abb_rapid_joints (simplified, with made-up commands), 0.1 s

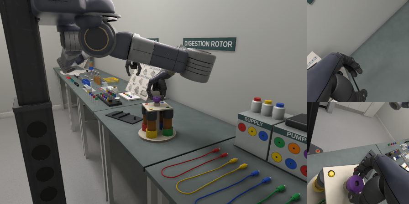R joints 26 75 -87 84 109 -79 -71, 399 -6 974, 0 0 -100, -59 81 0, 34, tips 16 21 124, 24 71 125, 6 71 125, -10 40 66, -22 39 59. L joints 86 64 -70 106 68 -77 1, 454 378 1033, 0 0 -100, -99 16 0, 36, tips 15 -21 124, 24 -72 126, 6 -73 125, -10 -40 66, -21 -39 60. Torso joints 627. Base. Camera -102 -842 1245, 48 83 -29, 87 -50 -1
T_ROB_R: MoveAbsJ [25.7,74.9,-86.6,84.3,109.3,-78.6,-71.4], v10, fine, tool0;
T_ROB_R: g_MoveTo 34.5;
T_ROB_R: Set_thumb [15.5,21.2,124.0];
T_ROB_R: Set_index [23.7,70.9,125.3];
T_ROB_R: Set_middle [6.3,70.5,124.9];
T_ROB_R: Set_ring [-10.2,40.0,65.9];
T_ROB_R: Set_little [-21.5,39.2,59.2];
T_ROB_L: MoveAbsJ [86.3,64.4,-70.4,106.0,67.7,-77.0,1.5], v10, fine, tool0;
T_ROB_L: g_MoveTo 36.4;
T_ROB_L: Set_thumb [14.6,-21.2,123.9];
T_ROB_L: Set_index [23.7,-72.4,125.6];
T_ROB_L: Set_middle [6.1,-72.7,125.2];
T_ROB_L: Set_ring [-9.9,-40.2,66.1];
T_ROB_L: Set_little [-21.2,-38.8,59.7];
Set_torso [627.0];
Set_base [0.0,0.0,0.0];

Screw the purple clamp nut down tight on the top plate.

T_ROB_R: MoveAbsJ [25.7,75.0,-86.7,84.4,109.2,-78.5,-71.2], v10, fine, tool0;
T_ROB_R: g_MoveTo 16.3;
T_ROB_R: Set_thumb [18.5,60.2,109.0];
T_ROB_R: Set_index [21.7,51.9,119.3];
T_ROB_R: Set_middle [5.3,53.5,117.9];
T_ROB_R: Set_ring [-10.2,39.8,63.1];
T_ROB_R: Set_little [-20.7,39.2,56.4];
T_ROB_L: g_MoveTo 36.5;
T_ROB_L: Set_thumb [14.7,-21.0,123.9];
T_ROB_L: Set_index [23.7,-72.3,125.6];
T_ROB_L: Set_ring [-10.0,-40.6,65.5];
T_ROB_L: Set_little [-20.9,-38.8,59.7];
Set_base [-0.2,0.1,0.0];
